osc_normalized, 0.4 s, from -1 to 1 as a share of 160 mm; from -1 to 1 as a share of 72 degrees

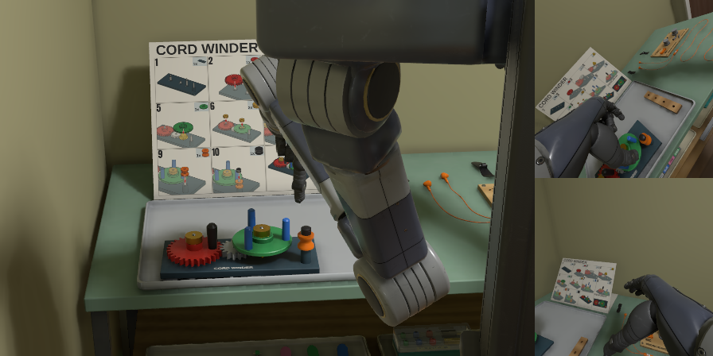R 567 -13 1089, 16 68 -72, 92 15 35, 96, tips 15 -12 123, 21 106 124, 4 106 125, -13 107 122, -28 104 102. L 438 279 963, 8 1 -100, -98 16 -8, 40, tips 15 -9 125, 15 -84 126, 6 -44 74, -10 -41 65, -22 -40 59. Base. Camera -781 150 1499, 91 14 -40, 15 -99 -1

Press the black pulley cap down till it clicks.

[-0.002, -0.002, 0.001, 0.000, 0.000, 0.000, -1.00, 0.000, 0.000, 0.000, 0.000, 0.000, 0.000, 0.000, 0.000, 0.000, 0.000, 0.000, 0.000, 0.000, 0.000, 0.000, -0.157, -0.029, 0.203, 0.009, -0.131, 0.085, 0.16, 0.000, 0.000, 0.000, 0.000, 0.000, 0.000, 0.000, 0.000, 0.000, 0.000, -0.006, -0.003, 0.004, 0.006, 0.003, 0.000, 0.000, 0.000]
